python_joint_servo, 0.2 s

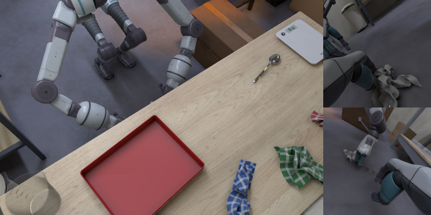R joints 101 51 -101 90 100 -21 -54, 674 -190 113, 0 1 -100, 27 96 1, 37, tips 22 29 153, 30 87 154, 6 88 155. L joints 79 31 -81 84 70 -35 -49, 580 -17 20, 0 0 -100, -1 100 0, 0, tips 19 -56 150, 27 -72 154, 6 -79 152. Torso joints 18. Base. Camera 1401 -523 1790, -41 29 -87, 58 82 0
right.servo_j([1.760, 0.882, -1.770, 1.575, 1.741, -0.374, -0.949])
right.gripper.move(0.037)
right.move_thumb(0.022, 0.029, 0.153)
right.move_index(0.030, 0.087, 0.154)
right.move_middle(0.006, 0.088, 0.155)
left.servo_j([1.371, 0.541, -1.417, 1.471, 1.221, -0.607, -0.850])
left.gripper.move(0.000)
left.move_thumb(0.019, -0.056, 0.150)
left.move_index(0.027, -0.072, 0.154)
left.move_middle(0.006, -0.079, 0.152)
torso.move(0.018)
base.move(0.000, 0.000, 0.000)

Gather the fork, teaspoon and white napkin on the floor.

right.servo_j([1.751, 0.800, -1.775, 1.548, 1.682, -0.385, -0.914])
right.gripper.move(0.034)
right.move_thumb(0.022, 0.031, 0.153)
right.move_index(0.030, 0.086, 0.154)
right.move_middle(0.006, 0.086, 0.154)
left.servo_j([1.368, 0.536, -1.419, 1.460, 1.209, -0.600, -0.847])
left.move_thumb(0.025, -0.079, 0.139)
left.move_index(0.029, -0.050, 0.145)
left.move_middle(0.006, -0.075, 0.151)
